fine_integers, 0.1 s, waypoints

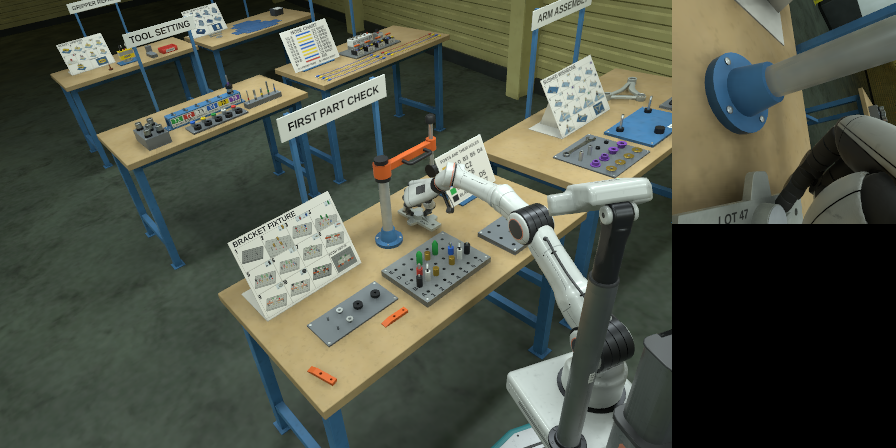R 924 151 55, 46 -19 -87, 39 92 1, 19, tips 22 39 176, 22 94 178, 9 64 89, -14 61 79, -31 59 72. Base. Camera -630 732 1211, 81 -13 -57, -25 -96 -14
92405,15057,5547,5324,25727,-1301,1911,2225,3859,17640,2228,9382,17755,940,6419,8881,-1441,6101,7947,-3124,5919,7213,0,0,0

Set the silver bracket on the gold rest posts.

89842,13767,9467,7046,25333,-1883,444,2422,6776,16745,2593,6626,16852,942,6428,8882,-1459,6141,7888,-3050,5880,7209,-2,-2,-2
